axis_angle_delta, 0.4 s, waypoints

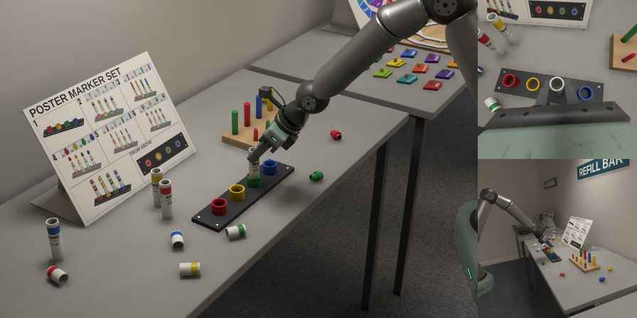R 607 -178 880, 59 -18 -79, -30 -95 0, 25. Base. Camera 529 1259 1712, 7 -86 -51, -100 -7 -1

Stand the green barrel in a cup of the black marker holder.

gripper: 4.4
base: 0.0 0.0 0.0
